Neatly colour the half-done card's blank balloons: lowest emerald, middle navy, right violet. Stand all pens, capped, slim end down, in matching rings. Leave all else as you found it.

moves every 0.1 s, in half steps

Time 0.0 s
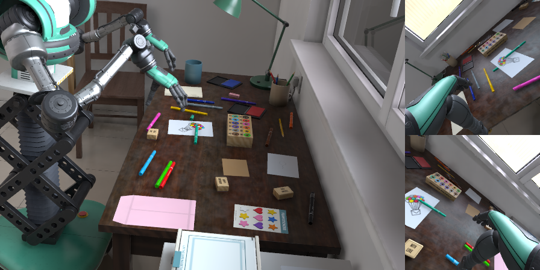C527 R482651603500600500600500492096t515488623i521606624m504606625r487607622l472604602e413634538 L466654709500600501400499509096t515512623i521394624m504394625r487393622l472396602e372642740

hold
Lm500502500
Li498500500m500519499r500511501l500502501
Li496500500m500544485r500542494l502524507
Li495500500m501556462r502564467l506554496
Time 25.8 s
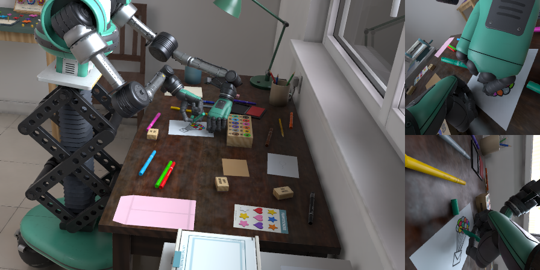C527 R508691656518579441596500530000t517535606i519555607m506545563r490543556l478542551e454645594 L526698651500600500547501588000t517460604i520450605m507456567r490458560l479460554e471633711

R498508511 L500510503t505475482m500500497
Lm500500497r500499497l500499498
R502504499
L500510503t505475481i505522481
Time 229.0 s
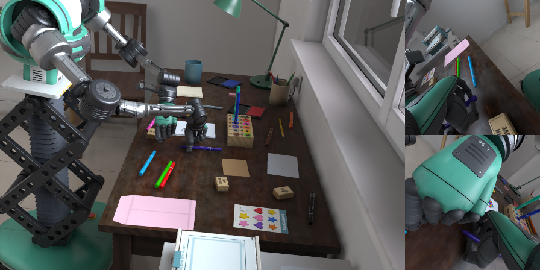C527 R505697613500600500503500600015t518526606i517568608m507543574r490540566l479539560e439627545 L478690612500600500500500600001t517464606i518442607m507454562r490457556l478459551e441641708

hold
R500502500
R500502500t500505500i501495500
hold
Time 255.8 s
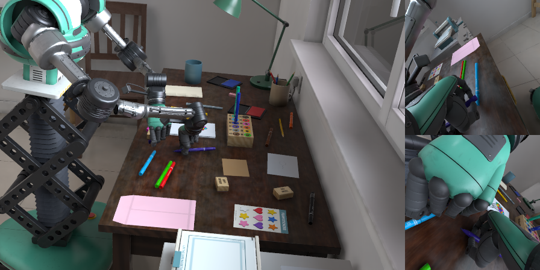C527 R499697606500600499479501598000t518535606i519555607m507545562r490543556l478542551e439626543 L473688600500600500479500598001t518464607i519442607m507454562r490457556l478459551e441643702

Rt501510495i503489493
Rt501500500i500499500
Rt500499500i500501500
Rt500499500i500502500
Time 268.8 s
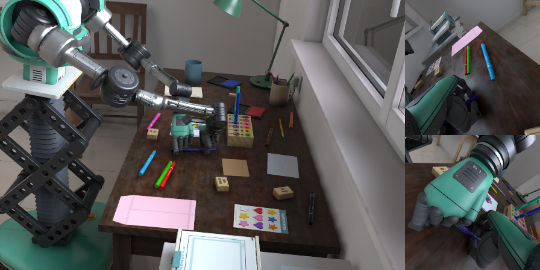C527 R518697610500600500483500599004t515535605i518562607m507545564r489542556l478541551e450623564 L493698606500600500488500599004t521466605i518439606m507455563r490457556l478459551e445640697

Ri498509501m500498507r500500505l501498505 Lt497509501i499491501r500502506l501502505
Rt501495501i498507500m500499507r500499504l501499504 Lt497505501i499492502m499500506r500501504
Rt501499500i499505501m500500505r500499507 Lt498501501m499500506r500500503
Ri500500501m500501504r500499506l501499505 Lr500500502l500500502
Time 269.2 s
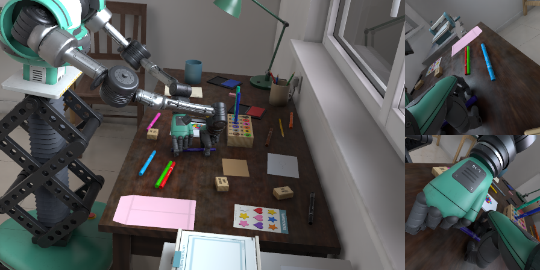C527 R518697610500600500483500599016t516526606i517571607m507543572r490541561l478540555e450623564 L492697605500600500488500599016t518474606i517430607m506456571r490460561l479461556e445640697

Rt501504499i500497499m500501502
Rt501509497i501491497m500500498r500500499l500500501 Li499498502r500500502l500500502
Rt501514495i502487495m500500497l501500497 Li499499502r500500502
Rt501511496m500500497l501500497 L500502500500498500500r500500502l501500502
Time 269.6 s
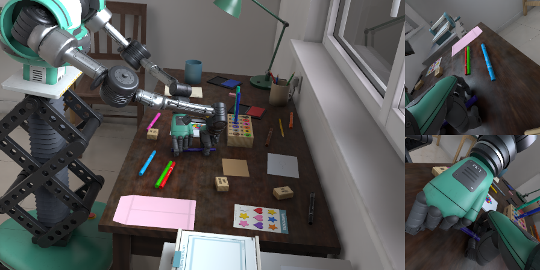C527 R518697610500600500483500599004t518534604i518563605m507544572r490541564l479539557e450623564 L492697605500600500489500599016t518474606i517430607m506456574r490460564l478461558e445640697

Rt500492503i499504503m500500502r500500502l500500502 L499502498500492500500i499499502m500500501r500500502
Rt499488504i498508504r500500502l500500502 L500504497500488500500i499500502r500500502
Rt499488503i498509504r500500502 L500504497500488500500l500500501
Rt500496501i500503501r500500501l500500501 L499504498502490499500
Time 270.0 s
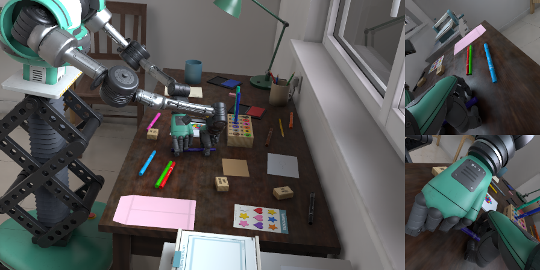C527 R518697610500600500483500599014t517526607i517567607m507543573r490540565l479539558e450623564 L492697605500600499482501598015t518474606i517432608m506456574r490460566l479461559e444641698

Ri500501501m500500501
Li499498501
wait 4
L500502500
hold
hold
hold
Ri499500500
hold
hold
L500500500
Lt500497500i500502501
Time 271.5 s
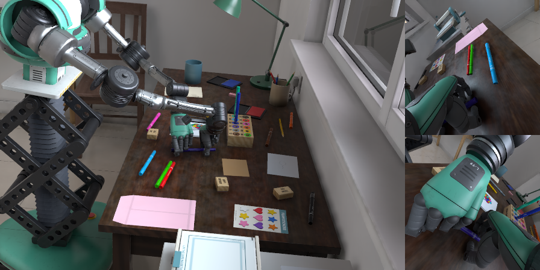C527 R518697610500600500483500599015t518526607i517568608m507543574r490540566l478539559e450623564 L492697605500600500480500598015t518474606i517432608m506456574r490460566l479461560e444641698

L500500500t500495500i501505500
hold
Li501506500
Li500505500
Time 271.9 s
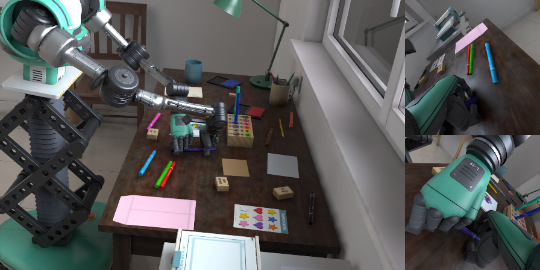C527 R518697610500600500483500599015t518526607i517568608m507543574r490540566l478539559e450623564 L492697605500600500480500598007t518469606i518438608m506456574r490460566l479461560e444641698

Lt500499500i500505500
Lt500498500i500505500
Ri500499501 Lt500497500i501505500
Lt500496500i501505500
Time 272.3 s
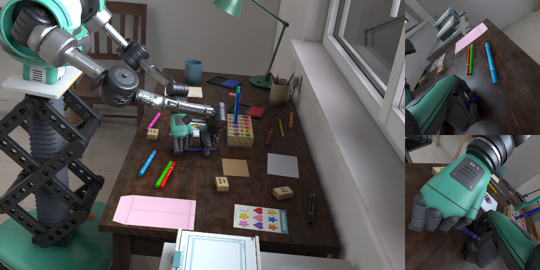C527 R518697610500600500483500599015t518526607i517568608m507543574r490540566l478539559e450623564 L492697605500600500480500598003t518467607i518442608m506456574r490460566l479461560e444641698

Lt500501499i500501499m500500499r500500499l500500499
hold
Lm500500498
Lr500500499
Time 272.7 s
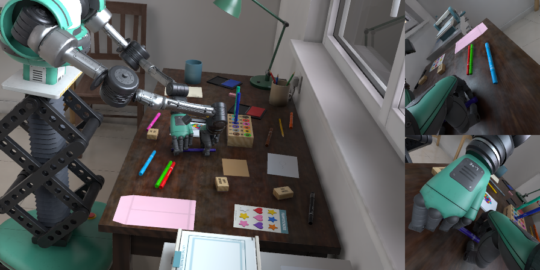C527 R518697610500600500483500599014t518526607i517567608m507543574r490540566l478539559e450623564 L492697605500600500480500598004t517469606i518442608m506456573r490460565l479461559e444641698

Lt500499500l500500499
Ri500501500
R499500498
R499490498
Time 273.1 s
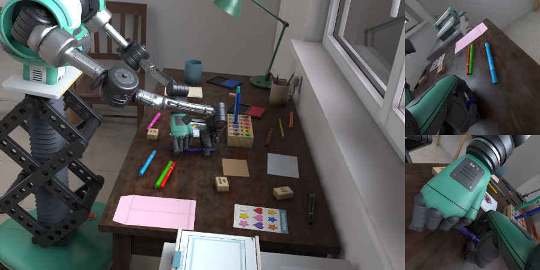C527 R518697610500600500483500599014t518526607i517567608m507543574r490540566l478539559e450623564 L492697605500600500480500598004t517468606i518442608m506456572r490460565l478461558e444641698

R500476500i499501500
R504456499503500500500
R510442493503502500500i500499500
R517428478508506501500i500499500
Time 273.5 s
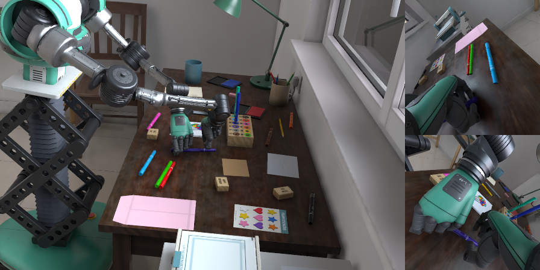C527 R518690609500600501484499599015t518526607i517568608m507543574r490540566l478539559e450621560 L492697605500600500480500598004t517468606i518442608m506456572r490460565l478461558e444641698

R517420461513510501500
R504416443514512500500
R486416432513512498500e468482410 L500496500
R467420426510508497500 L500478500500498497500
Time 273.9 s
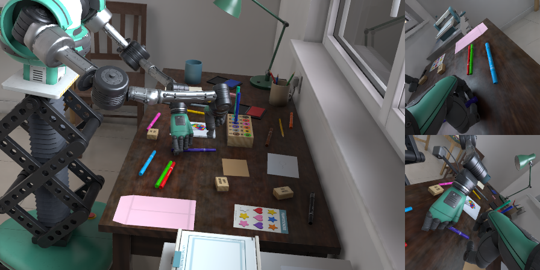C527 R520673599501600510491490599014t518526607i517567608m507543574r490540566l478539559e446618547 L492697605500600500480500598004t517468606i518442608m506456572r490460565l478461558e444641698

R454426425506506498500 L503456500501498492500
R439436428503504498500 L508434501502498486500
R430442430 L518422504504500482500
R421448434500502500500 L529420506504500482500
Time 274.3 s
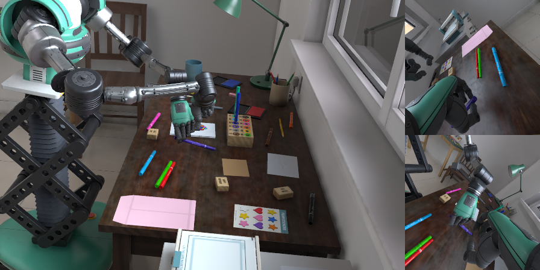C527 R507658583504599513494487599014t518526607i517567608m507543574r490540566l478539559e433614528 L495683606511599503479500598004t517468606i518442608m506456572r490460565l478461558e446638700

R416454437498500501500 L536422506504500482500
R409460445496498501500 L539424507504500482500
R405464450494496502500e417456442 L536424506504500482500
R398470457492496503500 L522420507504500482500
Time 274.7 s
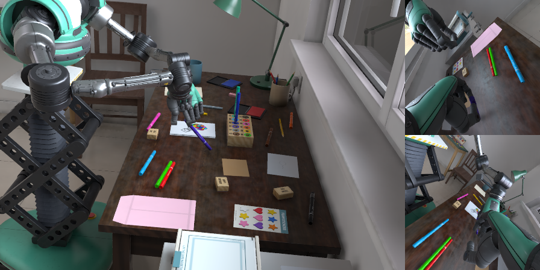C527 R488650571504599509493491599014t518526607i517567608m507543574r490540566l478539559e416607514 L503668607523597505479499598004t517468606i518442608m506456572r490460565l478461558e451633701

R396476464491496504500 L507418503503500480500
R401484475489494505500 L500428500503500483500
R410490484489494505500 L499448498502500489500
R429496490492494506500 L500474500501500494500
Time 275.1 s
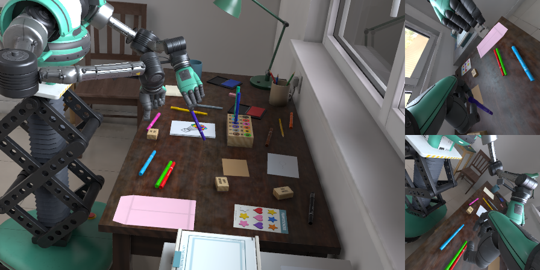C527 R469647566502600502490498600014t518526607i517567608m507543574r490540566l478539559e400597507 L504655607533594507479500598004t517468606i518442608m506456572r490460565l478461558e454629702

R449498494493496505500 L500490500
R472502498 L500500500
hold
R500500500
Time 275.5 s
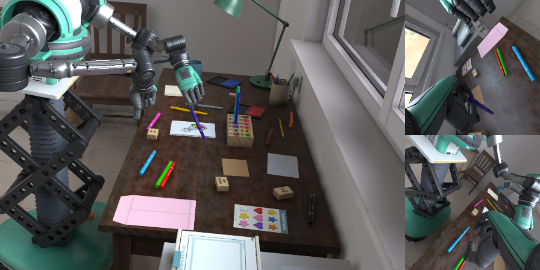C527 R463647565501600500489500599014t518526607i517567608m507543574r490540566l478539559e394593506 L504654607533594507479500598004t517468606i518442608m506456572r490460565l478461558e454628702

hold
hold
hold
hold
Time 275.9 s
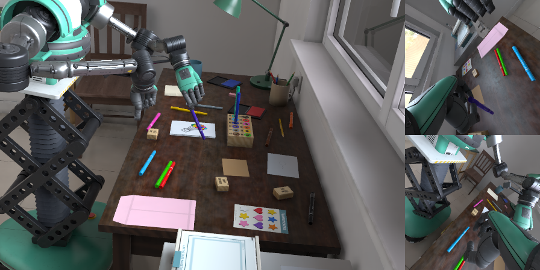C527 R464647565500600500489500599014t518526607i517567608m507543574r490540566l478539559e395594506 L504654607533594507479500598004t517468606i518442608m506456572r490460565l478461558e454628702

hold
hold
hold
hold
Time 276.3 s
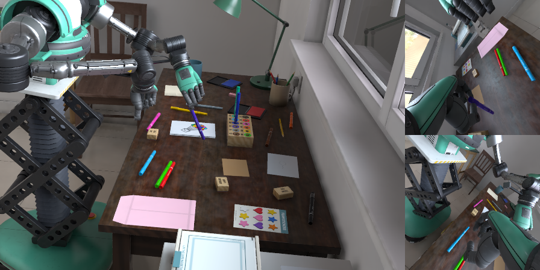C527 R464647565500600500489500599014t518526607i517567608m507543574r490540566l478539559e395594506 L504654607533594507479500598004t517468606i518442608m506456572r490460565l478461558e454628702

hold
hold
hold
L500486500t501498500i500501500
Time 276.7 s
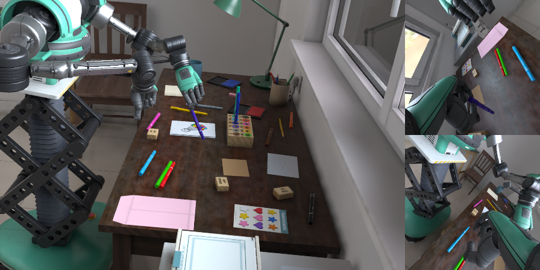C527 R464647565500600500489500599014t518526607i517567608m507543574r490540566l478539559e395594506 L504654607533594507479500598004t517468606i518442608m506456572r490460565l478461558e454628702

L504472502501498502500t501495498i501504498m500500499r500500499l501499499
L528458512501488509500t501492496i501507496m500500497r500500497l501499498
L555452525503478518500t501491495i502509495l501499497
L572452539501474522500t500495498i501505498m500500497r500500497e525454487
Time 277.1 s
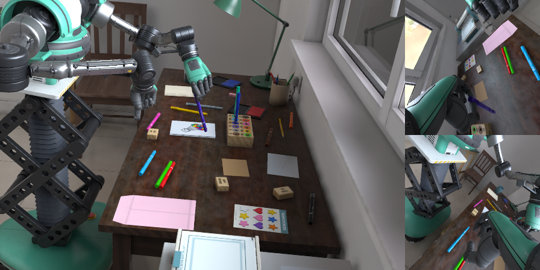C527 R464647565500600500489500599014t518526607i517567608m507543574r490540566l478539559e395594506 L511646611524596511470497595001t518466606i519443607m506456570r490460562l479460556e457624700

L578454550497476520500t500497499i501504499m500500497r500500497l500500498
L582456560494478516500m500500497l500500498
L579456562493480515500m500500497r500500497l500500498
L577454563490482514500t500496498i500505497m500500497l500499498
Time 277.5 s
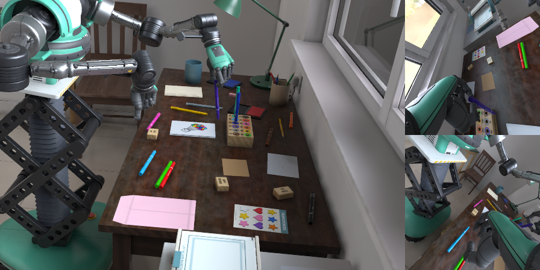C527 R464647565500600500489500599014t518526607i517567608m507543574r490540566l478539559e395593506 L526637622510599509457496590002t518466606i519443608m506456566r491460559l479460553e460616699

L574452563489482513500i500505498m500500497r499499498l500499498
L571448565487482512500t500497498m500499498
L567444563485482510500l500499499
L558444557484484509500r500498499
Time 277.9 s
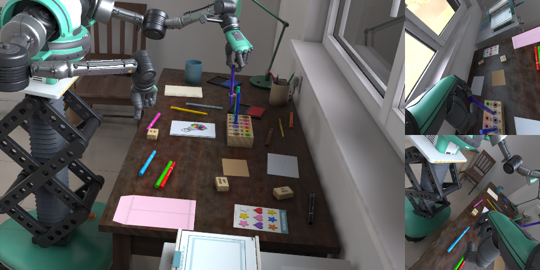C527 R464647565500600500489500599014t518526607i517567608m507543574r490540566l478539559e395593506 L540627635501600500446501584002t518466606i518443608m506455564r490459557l478459552e463608699

L548444550483486507500t500496498i501505497
L534452537486488505500t500497498
L521462527491492504500
L509480513i501504498
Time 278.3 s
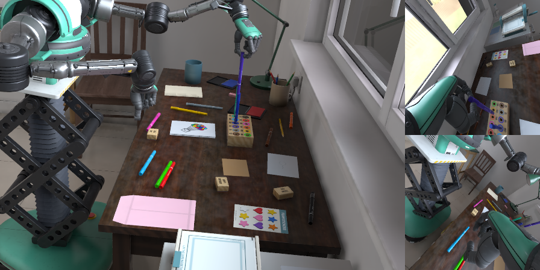C527 R464647565500600500489500599014t518526607i517567608m507543574r490540566l478539559e395593506 L546618642497600491440506580002t518466606i518443608m506455564r490457557l478458551e465602699

L503492505
hold
hold
hold
L501522502
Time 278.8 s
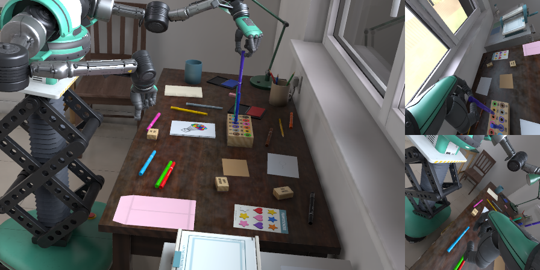C527 R464647565500600500489500599014t518526607i517567608m507543574r490540566l478539559e395593506 L546618642497600491440506580002t518466606i519443608m506455564r490457557l478458551e465601699

L502546503
L502568506
L503574505
L502580503
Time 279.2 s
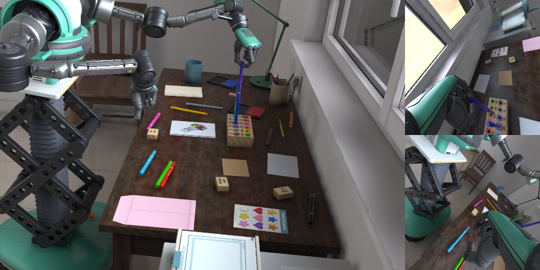C527 R464647565500600500489500599014t518526607i517567608m507543574r490540566l478539559e395593506 L547630643497600491440506580002t518466606i519443608m506455564r490457557l478458551e463607700

L501580502
L500572503
L500560503
L500546500
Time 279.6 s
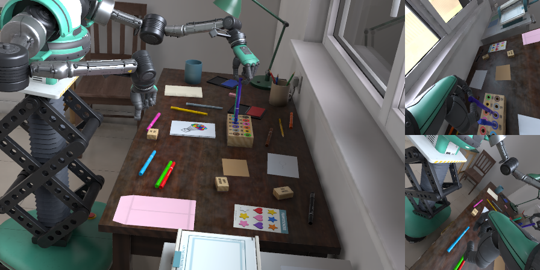C527 R464647565500600500489500599014t518526607i517567608m507543574r490540566l478539559e395593506 L547645643497600491440505580002t518466606i519443608m506455564r490457557l478458551e461614700

L499532498
L499516498
L500504500
hold
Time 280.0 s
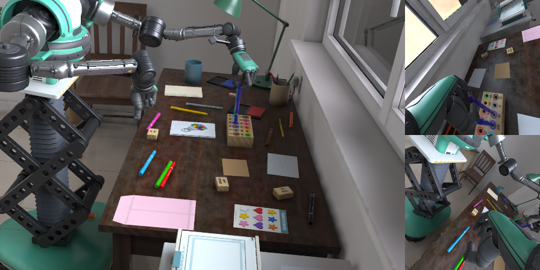C527 R464647565500600500489500599014t518526607i517567608m507543574r490540566l478539559e395593506 L547649643498600491440506580002t518466606i519443608m506455564r490457557l478458551e460616700

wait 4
L500498500
hold
hold
hold
L498500501499500498500
L498504501
L497508502498500497500
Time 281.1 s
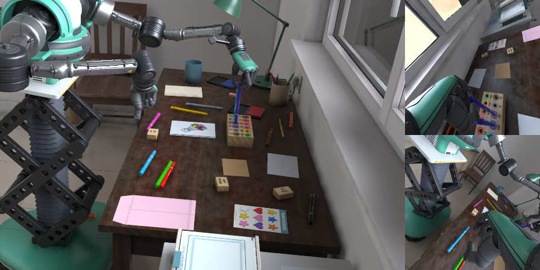C527 R464647565500600500489500599014t518526607i517567608m507543574r490540566l478539559e395593506 L547649643498600491440506580002t518466606i519443608m506455564r490457557l478458551e460616700

L497508502499500496500
L497508502499500496500
L498508501
L500512500
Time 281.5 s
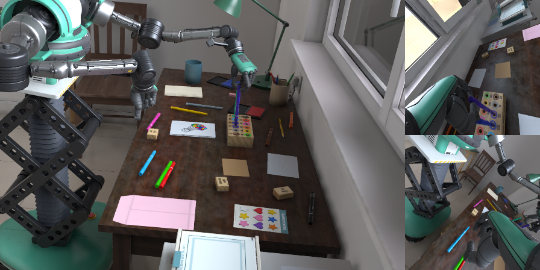C527 R464647565500600500489500599014t518526607i517567608m507543574r490540566l478539559e395593506 L547651644501600490440508580002t518466606i519443608m506455564r490457557l478458551e459619702

L500512500
L500512500
L500512500
L500512500
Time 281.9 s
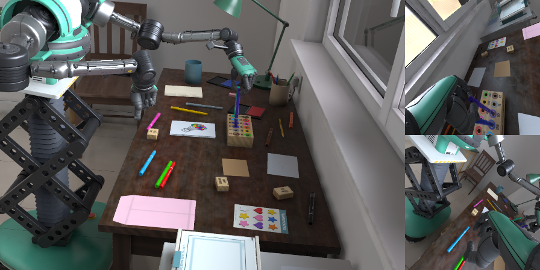C527 R464647565500600500489500599014t518526607i517567608m507543574r490540566l478539559e395593506 L547654644501600490440508579002t518466606i519443608m506455564r490457557l478458551e459619702

L500510500
L500510500e499500506
L500512500
L498512501
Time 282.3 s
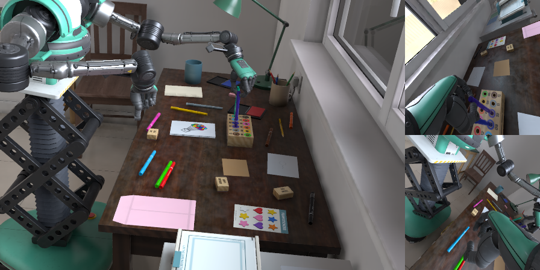C527 R464647565500600500489500599014t518526607i517567608m507543574r490540566l478539559e395594506 L547657644501600490440508579002t518466606i519443608m506455564r490457557l478458551e458620702

L498510501
L500510500
L500510500
L500510500
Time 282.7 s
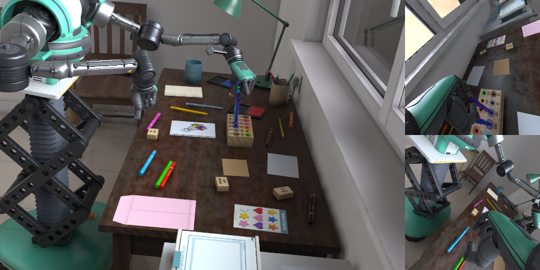C527 R464647565500600500489500599014t518526607i517567608m507543574r490540566l478539559e395594506 L547659644501600490440508579002t518466606i519443608m506455564r490457557l478458551e458621702

L498508501
L500506500
L500502500
hold
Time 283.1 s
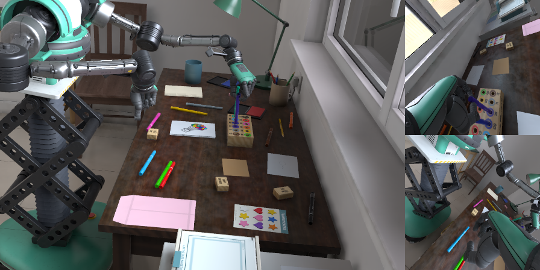C527 R464647565500600500489500599014t518526607i517567608m507543574r490540566l478539559e395594506 L547660644501600490440508579002t518466606i519443608m506455564r490457557l478458551e458621701

hold
Lt500499500i500503499
Lt500499500i500501500
Lt500501500i500499500
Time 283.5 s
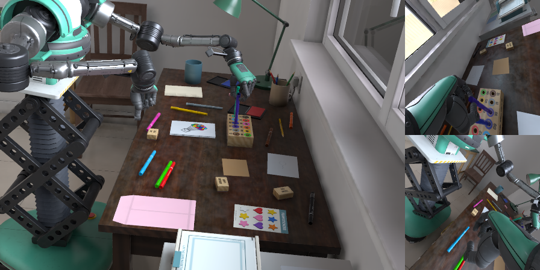C527 R464647565500600500489500599014t518526607i517567608m507543574r490540566l478539559e395594506 L547660644501600490440508579003t518467607i518442609m506455564r490457557l478458551e458621701

Lt500502500i500498500
Lt500503499i500498499
Lt500503499i500497499
Lt500504500i500494500m500501504r500501502l500502502
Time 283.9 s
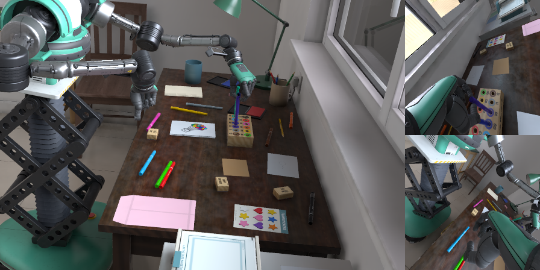C527 R464647565500600500489500599014t518526607i517567608m507543574r490540566l478539559e395594506 L547660644501600490440508579007t518470606i518439608m506455564r490457557l478458551e458621702

Lt500501501i499495500m500500506r500503504l500501503
Lm500500506r500502506l501502506
Lm500500506r500500504
Lm500501505r500500503l500500503
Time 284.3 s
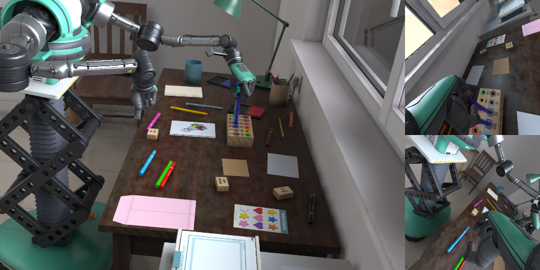C527 R464647565500600500489500599014t518526607i517567608m507543574r490540566l478539559e395594506 L547660644501600490440508579010t518471607i517435608m506456571r490459562l479461557e458621702

Lr500500502l500500502
Lr500500502l500500502
Lr500500502
Lr500500502
L498488501
L498470501
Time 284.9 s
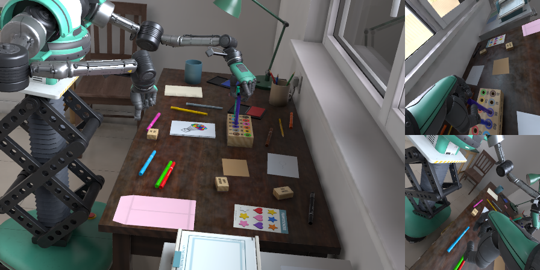C527 R464647565500600500489500599014t518526607i517567608m507543574r490540566l478539559e395594506 L547660644501600490440508579010t518470607i517435608m506457574r490460566l478460559e458621702

L500454500
L500450500
L500454500
L500464500
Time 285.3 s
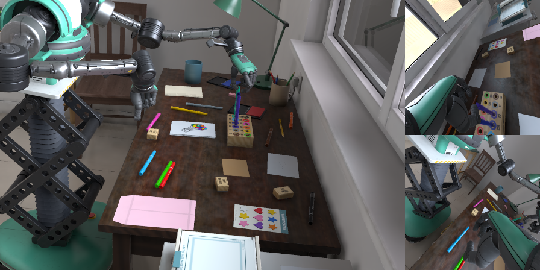C527 R464647565500600500489500599014t518526607i517567608m507543574r490540566l478539559e395594506 L547651644501600490440508580010t518470607i517435608m506457574r490460566l479460559e459618702

L500476500
hold
hold
hold
hold
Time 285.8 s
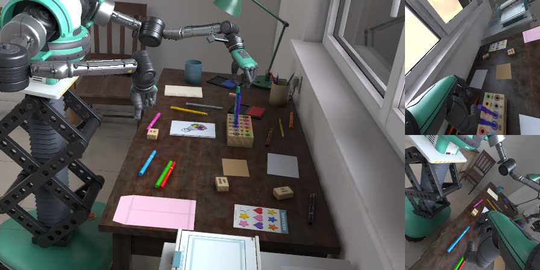C527 R464647565500600500489500599014t518526607i517567608m507543574r490540566l478539559e395594506 L547647644501600490440508580010t518470607i517435608m506457574r490460566l479460559e460617702

hold
B500500496
B500497486
B501494471
B501490455
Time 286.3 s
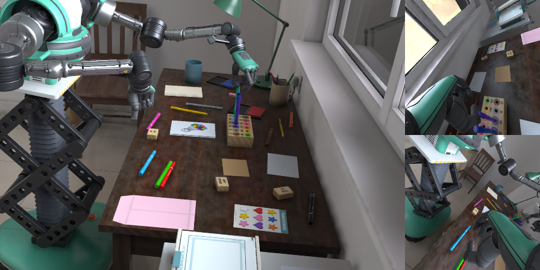C527 R461646561500600500493500600014t518526607i517567608m507543574r490540566l478539559e390594504 L547647637500599490443509582010t518470607i517435608m506457574r490460566l479460559e462617698

R498502494500500500500 B501488441
B501485432
L497498500 B501484426
R498498501 B501484424
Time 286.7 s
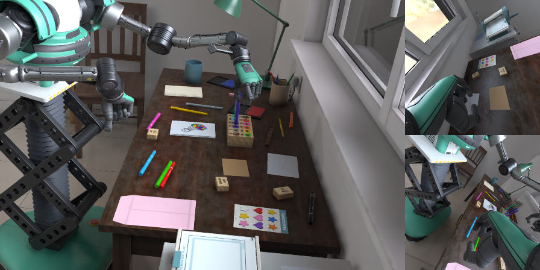C527 R446647541500600500511500599014t518526607i517567608m507543574r490540566l478539559e366594499 L544647600498600490459508591010t518470607i517435608m506457574r490460566l479460559e472617677

B500484425
B501485431
B501487440
B501490452
